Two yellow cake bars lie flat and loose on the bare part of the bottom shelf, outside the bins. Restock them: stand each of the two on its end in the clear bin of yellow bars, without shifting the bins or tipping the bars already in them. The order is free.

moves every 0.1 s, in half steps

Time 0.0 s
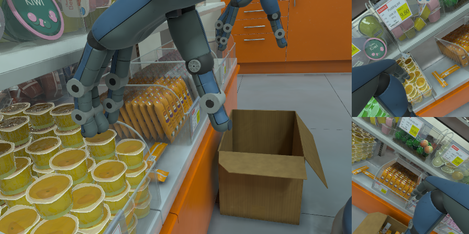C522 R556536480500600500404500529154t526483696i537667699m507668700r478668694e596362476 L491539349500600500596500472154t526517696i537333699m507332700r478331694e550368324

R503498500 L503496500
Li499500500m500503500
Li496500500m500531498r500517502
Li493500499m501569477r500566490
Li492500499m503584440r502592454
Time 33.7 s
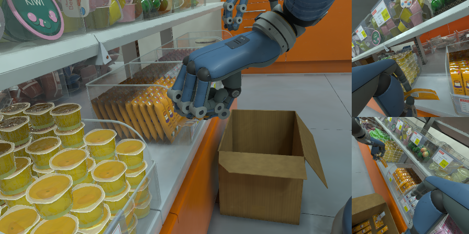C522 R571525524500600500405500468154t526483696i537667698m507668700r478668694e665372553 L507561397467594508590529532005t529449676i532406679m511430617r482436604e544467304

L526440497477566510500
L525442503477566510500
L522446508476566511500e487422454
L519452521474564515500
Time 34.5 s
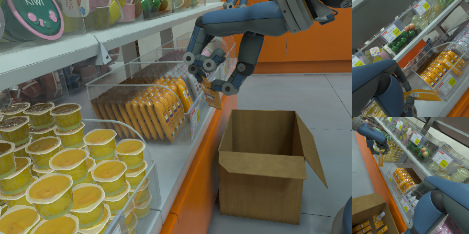C522 R571525524500600500405500468154t526483696i537667698m507668700r478668694e665372553 L513545407452588506572543446005t529449676i532405679m511430617r482435605e538441297

L506484569467556526500m500500501
L505484570468556528500
L506486572467556529500
L505486570467556529500e492442567
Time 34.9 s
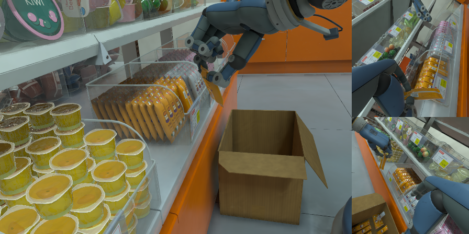C522 R571525524500600500405500468154t526483696i537667698m507668700r478668694e665371553 L513543421438579507538538416005t529449676i532405679m511431618r482436605e535430309

L505486570467556529500
L505486567468556528500
L505486567468556528500
L502486564469552525500
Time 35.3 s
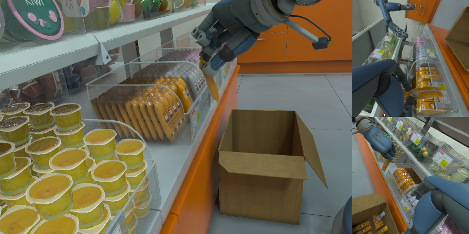C522 R571524524500600500405500468154t526483696i537667698m507668700r478668694e665371552 L513541434428568515499521402005t529449676i532405679m511431618r482435605e535419323

L502486560470550524500e511442568
L501488550475542520500e512454557
L501490540480534516500e510466545
L502492529486524511500
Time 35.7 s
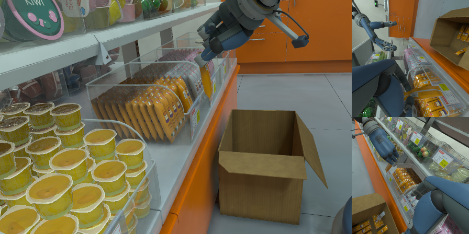C522 R571525524500600500405500468154t526483696i537667698m507668700r478668694e665371552 L512539443425561523474504404005t529449676i532405679m511431618r482435605e537408334

L502490519492516506500
L501494507497508502500
hold
hold
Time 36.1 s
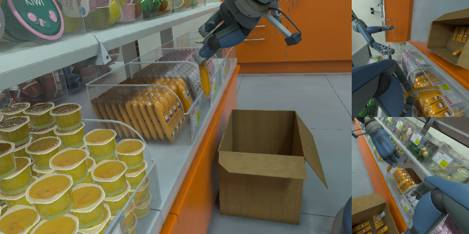C522 R571524524500600500405500468154t526483696i537667698m507668700r478668694e665371552 L512538446424560526467500406005t529449676i532405679m511431618r482435605e538406337

hold
hold
hold
hold
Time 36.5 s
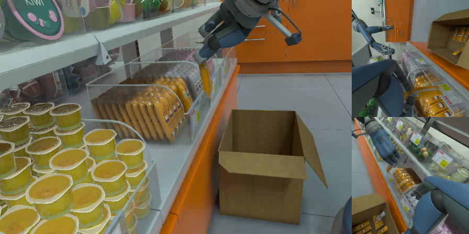C522 R571524524500600500405500468154t526483696i537667698m507668700r478668694e665371552 L512538446425560526467500406005t529449676i532405679m511431618r482435605e538406336

hold
hold
hold
hold
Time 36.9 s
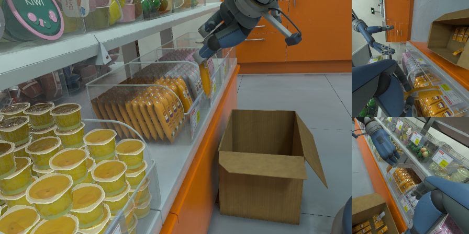C522 R571524524500600500405500468154t526483696i537667698m507668700r478668694e665371552 L512538446425560526467500406005t529449676i532405679m511431618r482435605e538406336

hold
hold
hold
hold
hold
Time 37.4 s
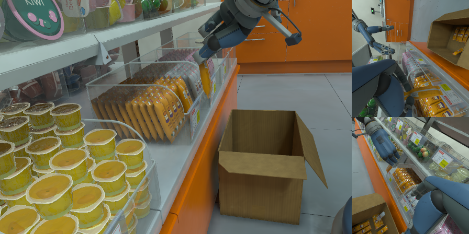C522 R571524524500600500405500468154t526483696i537667698m507668700r478668694e665371552 L512538446425560526467500406005t529449676i532405679m511431618r482435605e538406336

hold
hold
hold
hold
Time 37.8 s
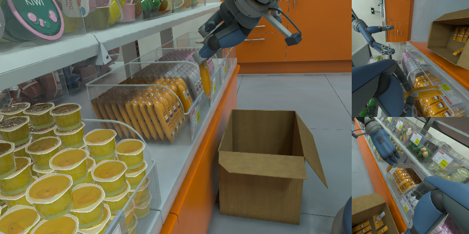C522 R571524524500600500405500468154t526483696i537667698m507668700r478668694e665371552 L512538446425560526467500406005t529449676i532405679m511431618r482435605e538406336

hold
hold
hold
hold
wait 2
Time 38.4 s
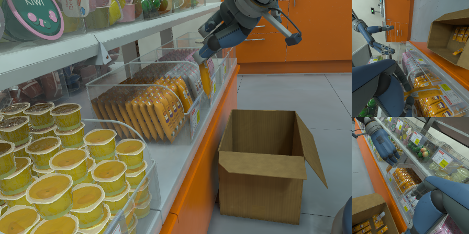C522 R571524524500600500405500468154t526483696i537667698m507668700r478668694e665371552 L512538446425560526467500406005t529449676i532405679m511431618r482435605e538406336

hold
hold
hold
hold
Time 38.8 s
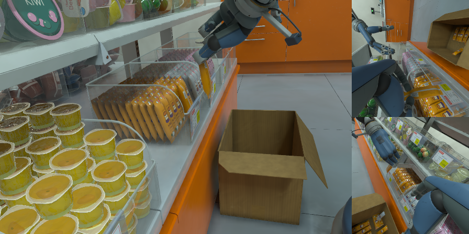C522 R571524524500600500405500468154t526483696i537667698m507668700r478668694e665371552 L512538446425560526467500406005t529449676i532405679m511431618r482435605e538406336

hold
hold
hold
hold
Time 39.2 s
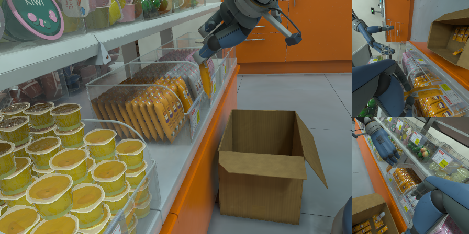C522 R571524524500600500405500468154t526483696i537667698m507668700r478668694e665371552 L512538446425560526467500406005t529449676i532405679m511431618r482435605e538406336

hold
hold
hold
hold
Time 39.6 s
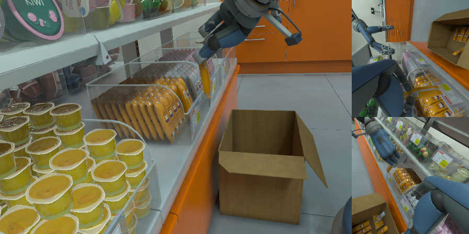C522 R571524524500600500405500468154t526483696i537667698m507668700r478668694e665371552 L512538446425560526467500406005t529449676i532405679m511431618r482435605e538406336

hold
hold
hold
hold
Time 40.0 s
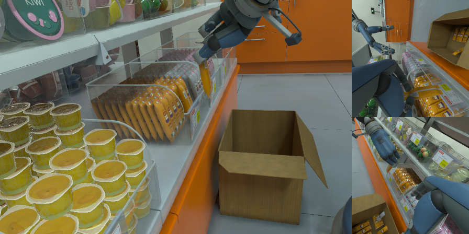C522 R571524524500600500405500468154t526483696i537667698m507668700r478668694e665371552 L512538446425560526467500406005t529449676i532405679m511431618r482435605e538406336

L497496502
L489496509504500499500
L472496520509498498500
L458498528513498497500
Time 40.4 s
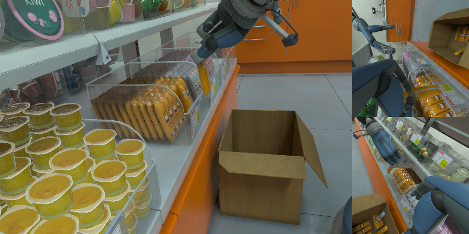C522 R571524524499600500405499468154t526483696i537667698m507668700r478668694e665371552 L510539448425560527467502405005t529449676i532405679m511431618r482435605e537408336

L447498537515498496500
L444500539516498495500e491564479
L444504536516496498500e492576483
L452514530516498498500e493580485
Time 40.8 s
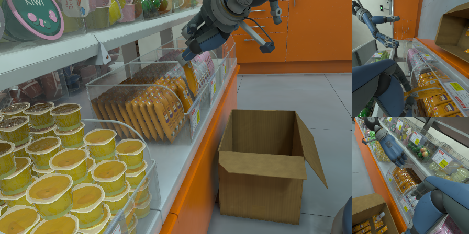C522 R571525524499600500405499468154t526483696i537667698m507668700r478668694e665371552 L500539456426560531470511405005t529449676i532405679m511431618r482435605e536417333

L466532522514500502500e498580494
L476550511510500503500e501586502
L488564504507500505500e504592505
L493564501503500508500e507588512
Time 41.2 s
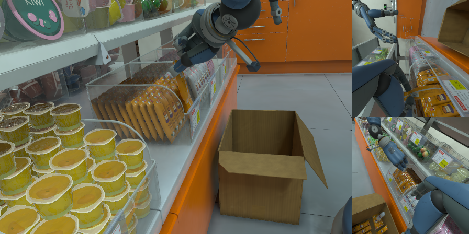C522 R570524524499600500405499468154t526483696i537667698m507668700r478668694e665371552 L494548460425557533470516406005t529449676i532405679m511431618r482435605e536430333

L497562500503500508500
L497554500503500508500
L499550498
L500544497502500506500
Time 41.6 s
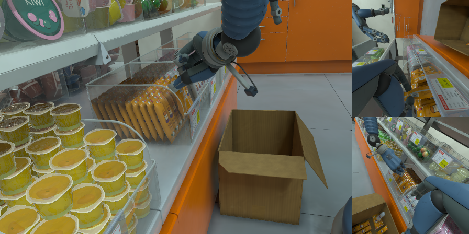C522 R571524524499600500405499468154t526483696i537667698m507668700r478668694e665371552 L493559460423554534470517406005t529449676i532405679m511431618r482435605e537442335

L502540499
L499538498501500504500
L497534500e512548509
L497528500501500502500e511544507
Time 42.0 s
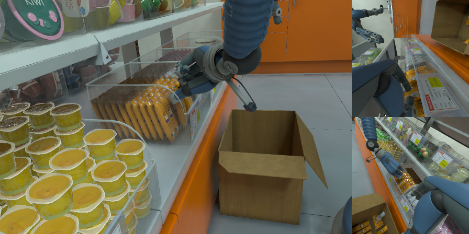C522 R571524524499600500405499468154t526483696i537667698m507668700r478668694e665371552 L493567460422552535469516406005t529449676i532405679m511431618r482435605e539450337

L494520499501500502500
L493514501
L491506502
L496502501
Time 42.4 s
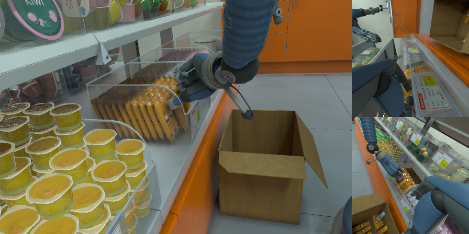C522 R571524524499600500405499468154t526483696i537667698m507668700r478668694e665371552 L491571460421551535469517406005t529449676i532405679m511431618r482435605e540454338

hold
hold
hold
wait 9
Lt500499500i500501499
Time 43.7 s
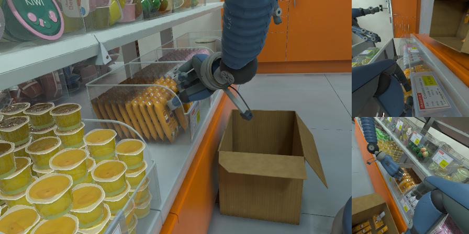C522 R571524524500600500405500468154t526483696i537667698m507668700r478668694e665371552 L491571460421551535469516406005t529449676i532405679m511431618r482435605e540454338

Lt500504500i499495499m500499501r500500501
Lt500509501i498488499
Lt500510500i498486499m500500501r500500502
Lt501508500i499489500m500500501r500500501
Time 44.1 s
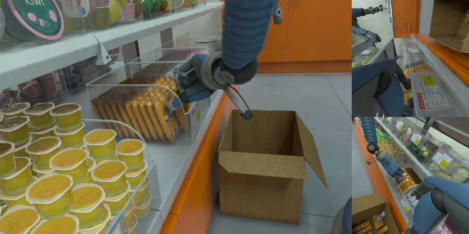C522 R571524524500600500405500468154t526483696i537667698m507668700r478668694e665371552 L491571460421551535469516406021t529458676i531392678m511430619r482436606e540454338

Li499496500
Lt500501500i500499500
hold
L503496498
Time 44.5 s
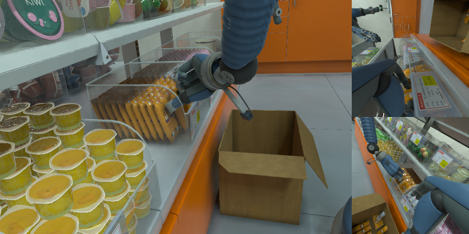C522 R571524524500600500405500468154t526483696i537667698m507668700r478668694e665371552 L491571460421551535469516406025t529460676i530389678m511430620r482436606e540454338

hold
hold
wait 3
L504496499
L508494497
